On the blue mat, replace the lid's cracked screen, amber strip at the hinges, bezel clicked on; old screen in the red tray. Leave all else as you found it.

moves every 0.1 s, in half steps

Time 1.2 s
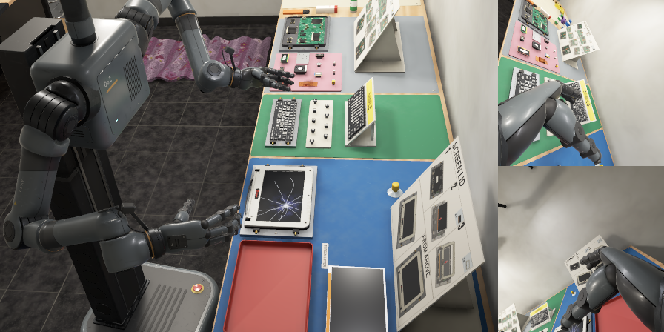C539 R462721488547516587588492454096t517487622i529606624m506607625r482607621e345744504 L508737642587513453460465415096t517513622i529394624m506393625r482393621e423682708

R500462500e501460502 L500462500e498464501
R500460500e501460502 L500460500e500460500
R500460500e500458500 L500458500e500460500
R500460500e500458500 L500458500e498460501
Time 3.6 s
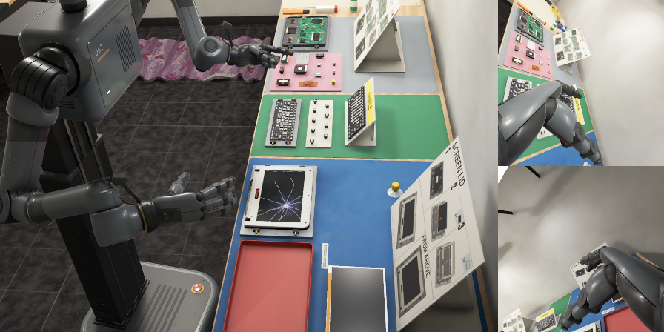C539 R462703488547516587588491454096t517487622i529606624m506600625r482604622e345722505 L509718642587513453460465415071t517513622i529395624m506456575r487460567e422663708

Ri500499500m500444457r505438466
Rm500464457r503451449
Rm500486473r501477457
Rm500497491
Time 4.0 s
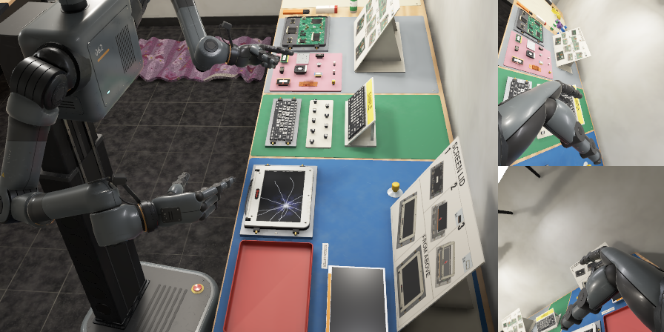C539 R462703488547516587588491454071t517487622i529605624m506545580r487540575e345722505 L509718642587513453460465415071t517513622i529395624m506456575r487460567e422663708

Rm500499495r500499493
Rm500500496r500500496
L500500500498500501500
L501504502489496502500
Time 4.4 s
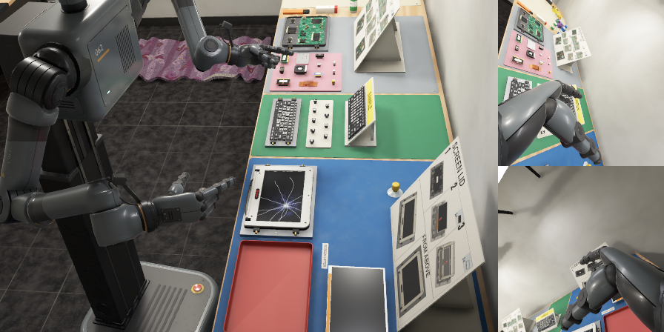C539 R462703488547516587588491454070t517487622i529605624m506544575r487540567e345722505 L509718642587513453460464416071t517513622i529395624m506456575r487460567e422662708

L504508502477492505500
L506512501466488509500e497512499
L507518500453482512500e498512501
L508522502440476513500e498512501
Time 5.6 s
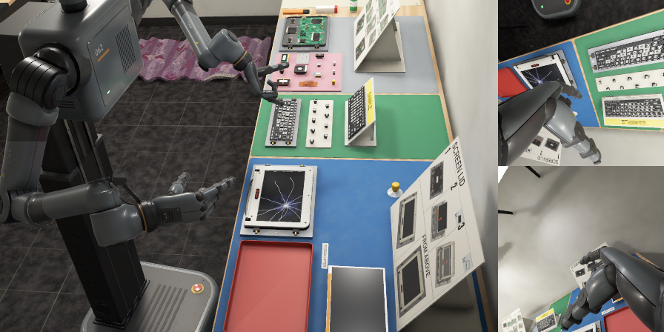C539 R462703488547516587588491454070t517487622i529605624m506544575r487540567e345722505 L508739636594530515518418554071t517513622i529395624m506456575r487460567e418677707

L474524439401440545500e494528494
L472512432405442547500e494524494
L473500430410446548500e494522494
L476492430416450550500e496522493
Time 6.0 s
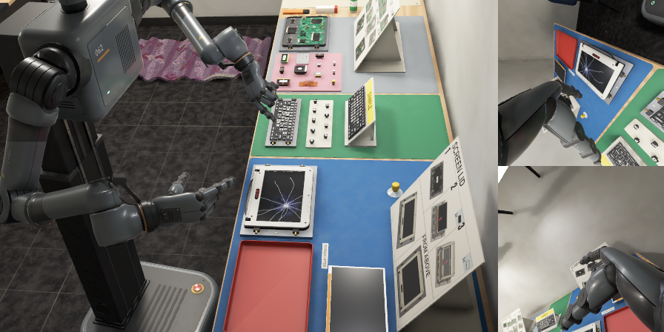C539 R462703488547516587588492454070t517487622i529605624m506544575r487540567e345723505 L501742622568572514503478598071t517513622i529395624m506456575r487460567e417683706

L478484434423456547500e496520493
L481476439431462545500e496518493
L485474448441468541500e496516493
L490474457451474535500e497514495
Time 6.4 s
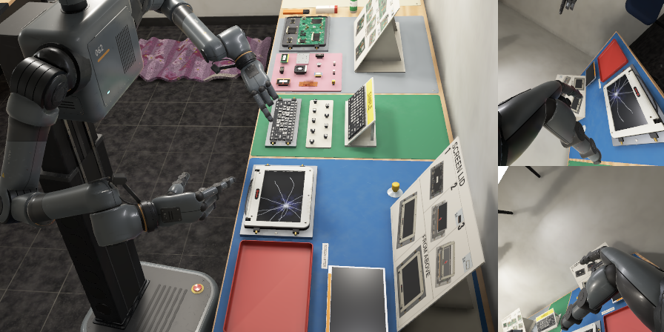C539 R462702488547516587588491454070t517487622i529605624m506544575r487540567e346723505 L496739610542590491478519596071t517513622i529395624m506456575r487460567e416688704

L492478468463480528500e500510496
L495482477475486520500e499506498
L497490488486494511500
L499496494
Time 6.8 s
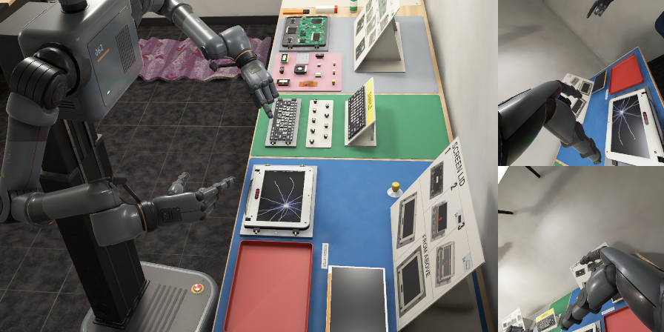C539 R462702488547516587588491454070t517487622i529605624m506544575r487540567e346722505 L495735604529593476463534587071t517513622i529395624m506456575r487460567e416689704

hold
L500500500500500500500
hold
B501500500
B508500502
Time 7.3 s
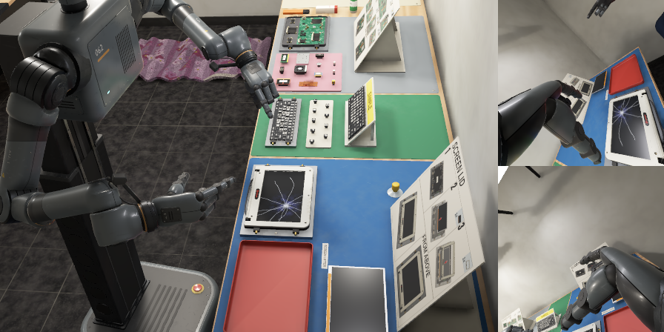C539 R462702488547516587588491454070t517487622i529605624m506544575r487540567e346723505 L495735603529593476463534587071t517513622i529395624m506456575r487460567e416689704

B520500506
B534500511
B546501514
B555501517
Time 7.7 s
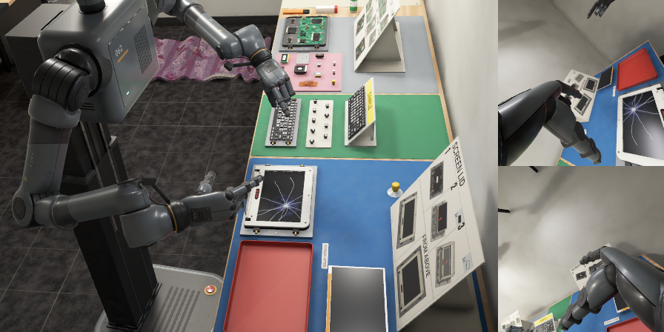C539 R481702486544516588590491457070t517487622i529605624m506544575r487540567e361723500 L509734603530593477460534585071t517513622i529395624m506456575r487460567e425689701

B560501517
B560501517
B557501517
B550501515
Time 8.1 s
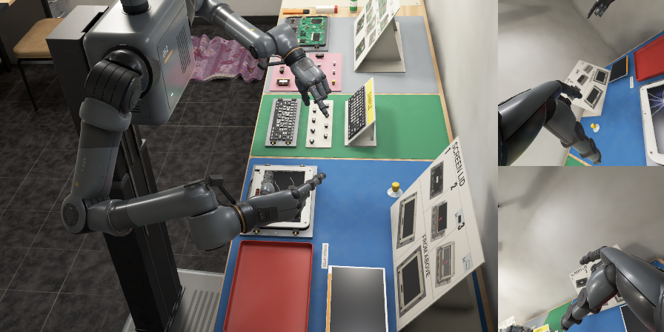C539 R508703485540516590592492461070t517487622i529605624m506544575r487540567e390723493 L531735603531593478456534583071t517513622i529395624m506456575r487460567e444689697

B540501511
B527500507
B513500502
hold
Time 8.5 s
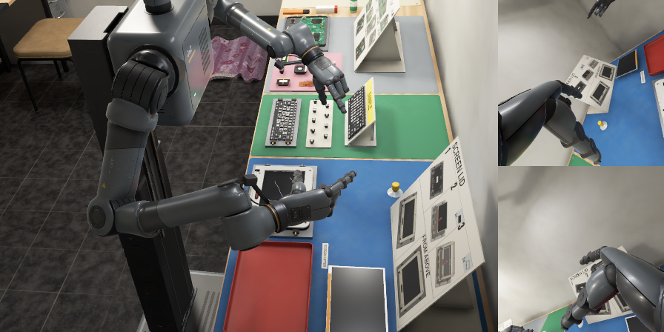C539 R524703485537516591593492463070t517487622i529605624m506544575r487540567e405723490 L544735604531593479454534582071t517513622i529395624m506456575r487460567e454689695

hold
hold
hold
hold
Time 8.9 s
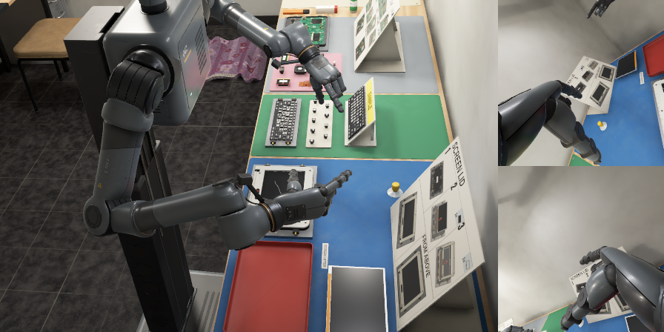C539 R522702485538516591593491463070t517487622i529605624m506544575r487540567e404722490 L542735604531593479455534582071t517513622i529395624m506456575r487460567e453689695

R498522515488490496500t500504501i499491501 L493514500502504503500t500496501i499509501
R484540531478480490500t500510502i499485502 L478524499505508504500t500490502i499515502
R480546536474476488500t500511501i499484497 L472528501505510504500t500489501i499516497
R483548537472476489500t500511501i499487492 L474528500505510504500t500489500i499513491
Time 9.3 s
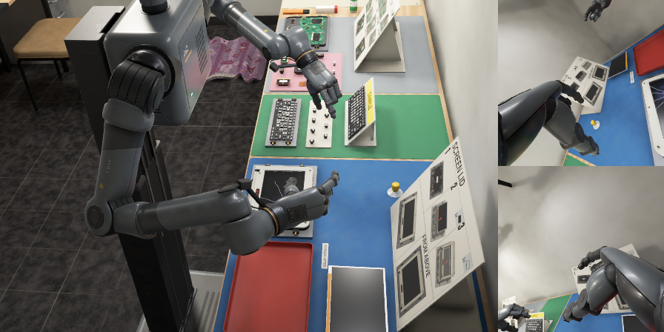C539 R519711492526529592596480479052t517497624i527588623m506544575r487540567e405723491 L538740604528594480458530586052t517503624i527412623m506456575r487460567e454687696

R487550536473476491500t500510496i499488486 L476530499506510506500t500490496i499512486
R487548536473476491500t500512489i499489488 L477530498506508506500t500488489i499511488
R485548537472476489500t500513484i499492492 L478530499506508506500t500487485i500504493
R484548538472476489500t500511487i500497497 L474530500506510506500t500489488i500503497
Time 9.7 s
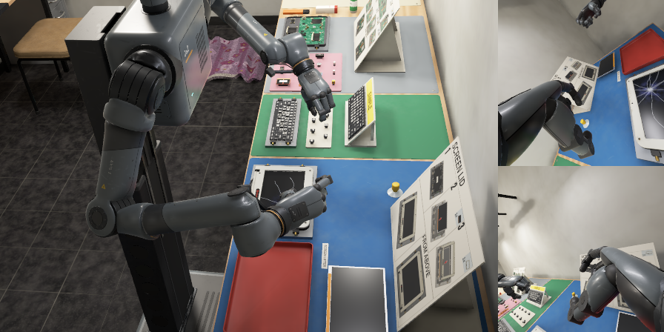C539 R515723500513546588596471501029t517513611i527575609m506544575r487540567e405723490 L533746604523596483463525590031t517487612i527423609m506456575r487460567e455685697

R482546539473478491500t500505495i500499499 L474528500505510504500t500496496i500500499
R484546538473478491500t500504502i499493498m500500498r500500499 L476530499506510506500t500494501i499508498m500500498r500500499
R484548538472476489500t500502499i500499500m500500499 L476530499506510506500t500497499i500502500m500500499r500501500
R484548538472476489500t501507497i500495499m500500499r500500499 L477528500506510506500t500493498i499508498m500500499r500500499
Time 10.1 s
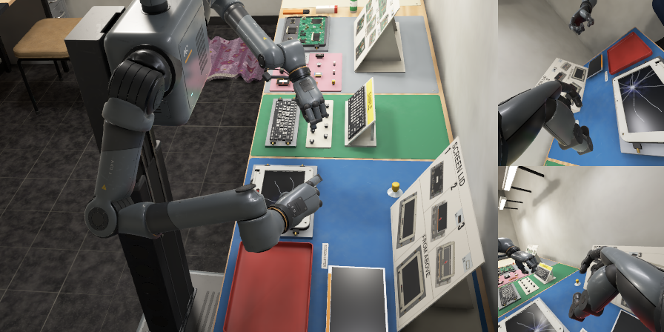C539 R511734508503562578591466524022t517518609i526571608m506544574r487540566e405722489 L527753603518597485469520593022t517481609i526428608m506456574r487460567e457683697

R485548540473476491500t501513495i499492497m500500497r500500497 L476530499506508506500t501484493i499514494m500500497r500500497
R483548541473476491500t500499500i500502501m500500501r500500501 L476530499505508504500t500501499i500498501m500500501r500499500
R482548539472476489500 L476528499505510504500r500500501
R482548539474478488500t499493501r500500502 L476528499506510506500
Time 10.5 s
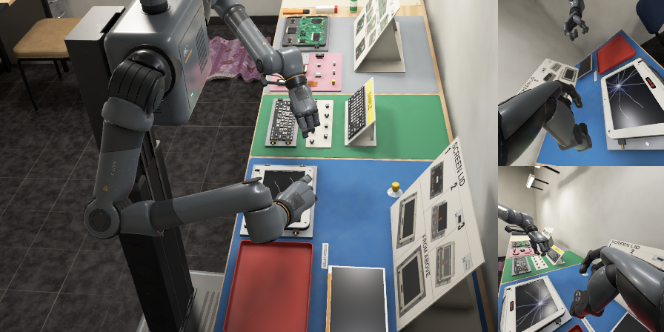C539 R507745516495577564582467547021t518520608i526572609m506544575r487540567e405722488 L522760603514598488475515596020t517479607i526428609m506456575r487460566e459684697

R483548541474478488500 L476530499506510506500
R483546541472476489500i500501500 L476530499506510506500
R482548539473476491500 L476530499506510506500
R482548539473478491500 L476528499505508504500
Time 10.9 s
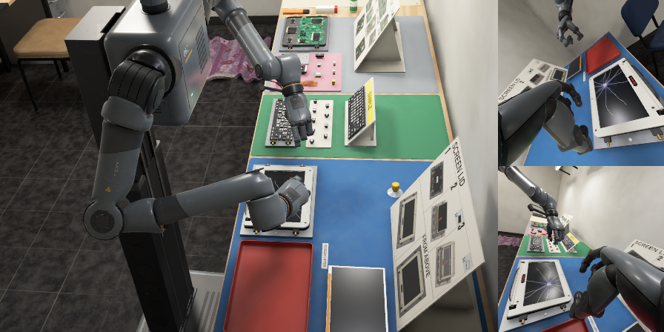C539 R503756524492588546570472566023t517519607i526574609m506544575r487540567e404721487 L517766603509599492482510598023t517481608i526427609m506456575r487460566e461685696

R483548541472478489500 L476528499505508504500
R481548542474476488500 L476530499506510506500
R481548542474476488500 L476530499504510507500
R480550540472478489500 L476528499506510506500
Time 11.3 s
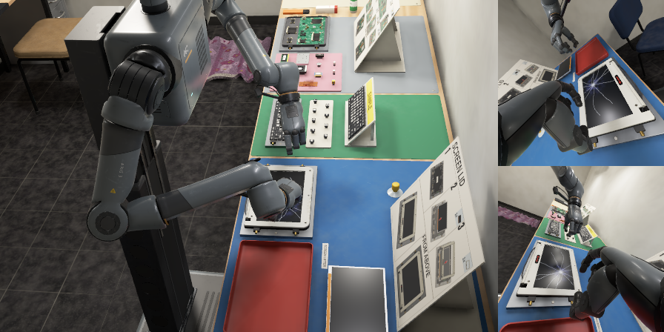C539 R500766532493596528556481581023t517519607i526574609m506544575r487540567e405721486 L512772603505600495487506599023t517481608i526427609m506456575r487460566e462688695

R480550540472478489500 L475528497506510506500
R480550540473476491500e506508510 L475530497505510504500
R481548542475476490500 L476530499505508504500
R483544541477478489500 L478526499505508504500
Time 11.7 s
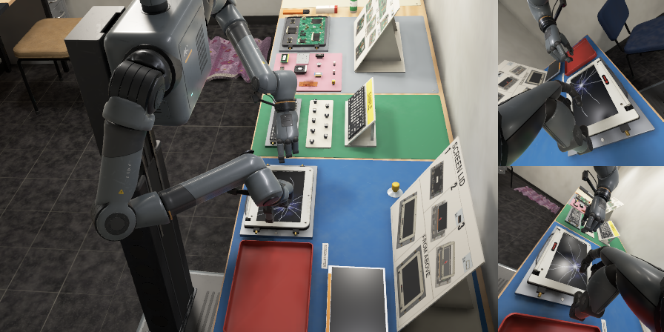C539 R496778541498600505538496593023t517519607i526574609m506544575r487540567e407722488 L505779603501600499495501600023t517481608i526427609m506456575r487460566e462691693

R489528523484488493500 L486516499
R495510508493496497500 L494506499501502502500
L499500498
hold
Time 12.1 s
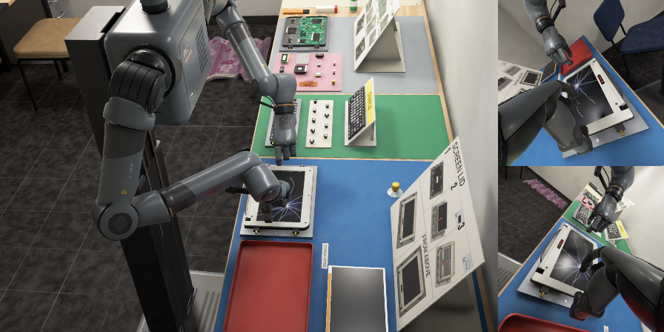C539 R495781543500600500534500594023t517519607i526574609m506544575r487540567e407723489 L504781602500600500497500600023t517481608i526427609m506456575r487460566e463692693

hold
hold
hold
R503524501 L501522506500498500500
R504548502500498500500 L504544510500496500500
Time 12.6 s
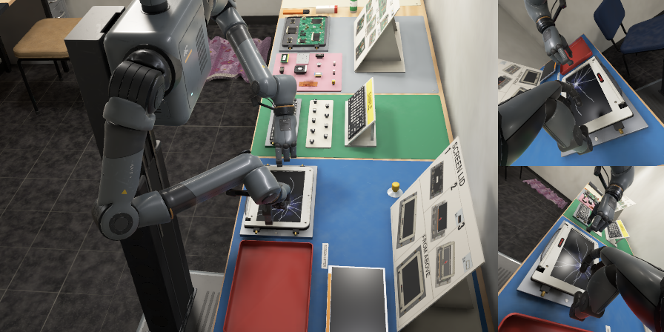C539 R495784543500600500534500594023t517519607i526574609m506544575r487540567e408723489 L504784603500600500496500600023t517481608i526427609m506456575r487460566e463693692

R505552504 L504546510
R505546504502498499500 L504538507499498498500
R501534502 L502530503
R500524500 L499522503
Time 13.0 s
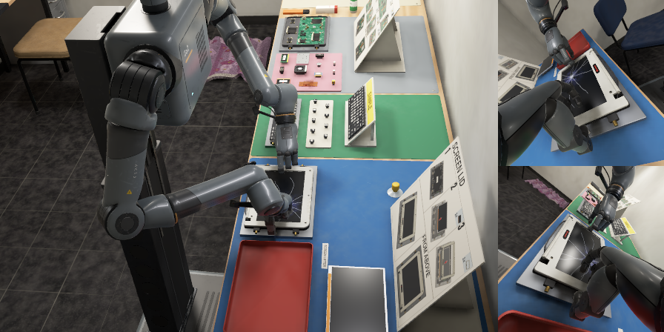C539 R496793543500600500533500595023t517519607i526574609m506544575r487540567e410724490 L505792604500600500494500600023t517481608i526427609m506456575r487460566e462697690

R500520500500500500500 L500518500
R500518500 L500518500
R500512500 L500510500
hold
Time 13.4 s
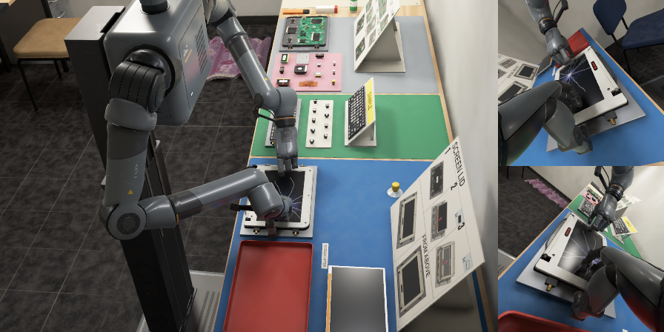C539 R496796544500600501533499595022t517519607i526573608m506544575r487540567e411725490 L505794604500600499494501600023t517481608i526427609m506456575r487460566e462699689

hold
Ri500502501
Ri500502502
L500506500
Ri500502502 L500510500i500499501
hold
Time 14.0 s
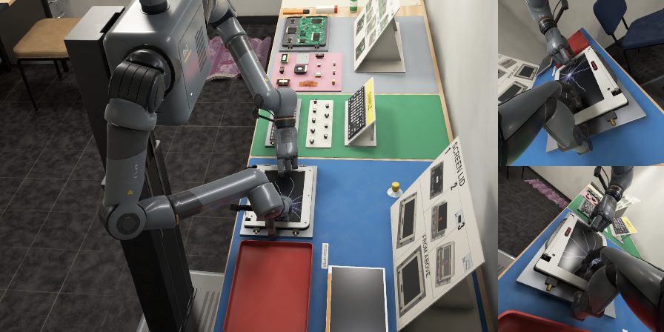C539 R496796544500600501533499595023t517519607i526573608m506544575r487540567e411725490 L505795604500600499494501600022t517481608i526428607m506456575r487460566e462699689

Ri500503502
Ri500503503 L500508504503500501500i500497502
hold
Rt500502500i500499502 Lt500497500i500501502
R499506498t500505500i499496501 L499506503t500495500i500503502
Li500504502
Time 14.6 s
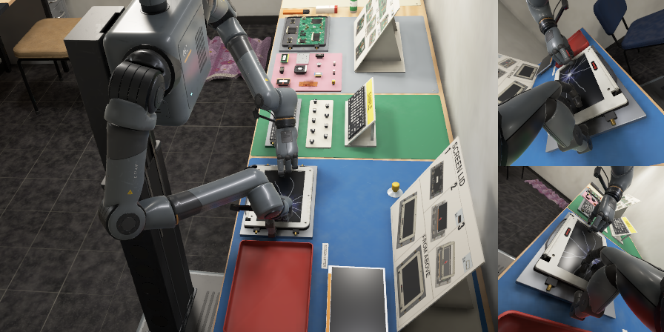C539 R496795544500600501533499595022t517520607i526573608m506544575r487540567e411725490 L505795604500600499494501600021t517480608i526428608m506456575r487460566e462699689

Ri499495500 L500506504i500504501
Rt500502500i499496500 Lt500498500i500504501
Ri499496500 Li500504501
R498504497t500502500i500496501 Lt500498500i500504501
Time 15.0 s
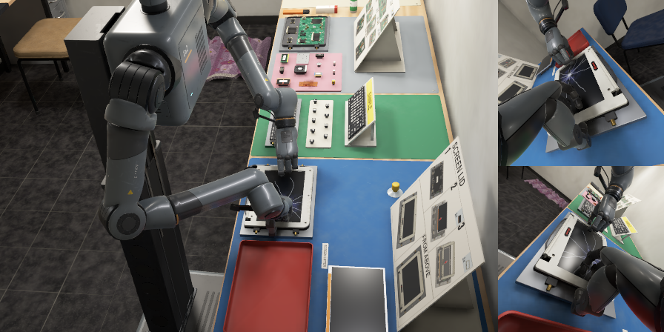C539 R496796544500600501533499594015t517524607i526568608m506544575r487540567e411725490 L505794604500600499494501600015t517475608i526431608m506456575r487460566e462699689

Rt500503500i500496501 Lt500498500i500504501
Rt500503500i500496501 Lt500497500i500504501
Rt500503500i500496501 Lt500497500i500504501
Rt500503500i500496501 Lt500497500i500504501
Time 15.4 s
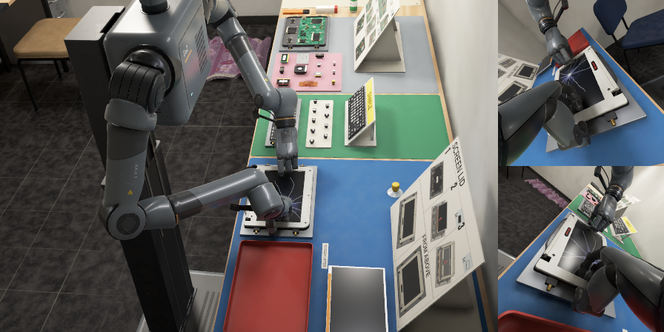C539 R496795544500600501533499594009t517528608i525563608m506544575r487540567e411725490 L505794604500600499494501600010t517472608i526436608m506456575r487460566e462699689

Rt500503500i500496501 Lt500499500i500504501
Rt500503500i500496500 Lt500502500i500504501
Rt500498500i500496500 Lt500501500i500499501
Rt501502499i500498499 Lt501494497i500504498m500500499r500500499
Rt501509496i499492496m500500497r500500497 Lt501487495i499509495m500500497r500500497
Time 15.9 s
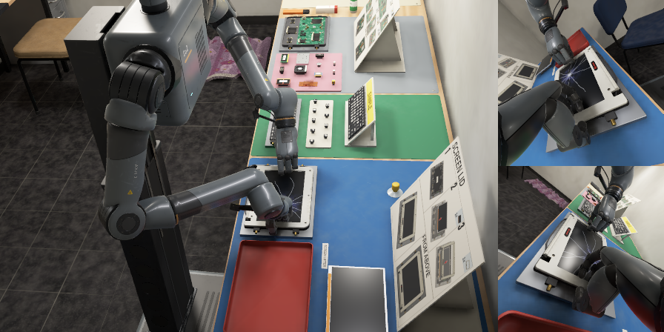C539 R496795544500600501533499594006t517529608i525559609m506544575r487540567e411725490 L505795604500600499494501600008t518472608i525439608m506456575r487460566e462699689

Rt502516493i499488492 Lt502484493i499514493
Rt502516493i499486492m500500497r500500497 Lm500500497r500500497
R499500498t502516493i499485492m500500497r500500497 Lt502485494m500500497r500500497
R499494498m500500497r500500497 Li499514493m500500497
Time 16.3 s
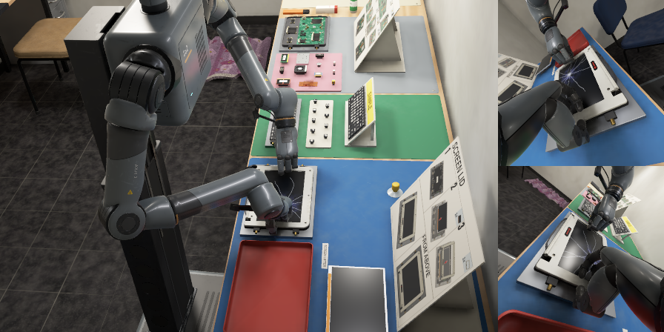C539 R496795543500600501533499594004t517531607i525559608m506544571r487540563e411725490 L505795604500600500494500600006t517470607i525439607m506456571r487460562e462699689

R499490498t503516492m500500497r500500497e496502505 L499502503m500500497r500500497
R502488499t503516492i499484491m500500497r500500497 L499500503t502485493m500500497r500500497
R500486500 L499496503
R500484500i499483489m500500497r500501497 L499492503t502484493i499515492m500500497r500499498
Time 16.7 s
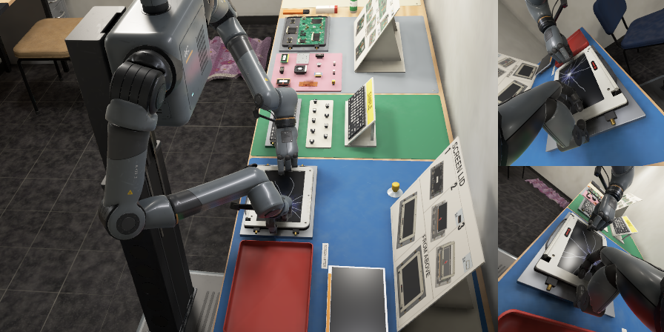C539 R496795543499600500533500594003t517532608i525559610m506544568r487540560e410725491 L505794604500600500494500600006t517470607i525439608m506456568r487460559e462699689

R500484500 L501490502
R500488500m500500497 L501490502i499516491m500500497r500499498
R502486499r500501499 L500484500
R501482497 L500476500
